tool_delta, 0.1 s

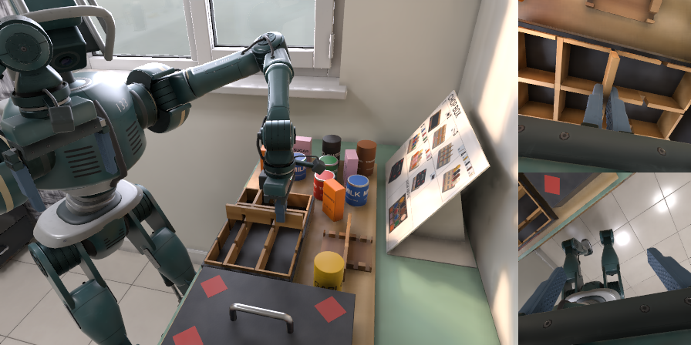R -299 296 465, 0 100 0, -60 0 -80, 110. L 24 540 667, 1 100 0, -28 0 -96, 7. Base. Camera 638, -3 53 85, 100 5 0

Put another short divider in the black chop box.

L501499503500500500493 B500500500
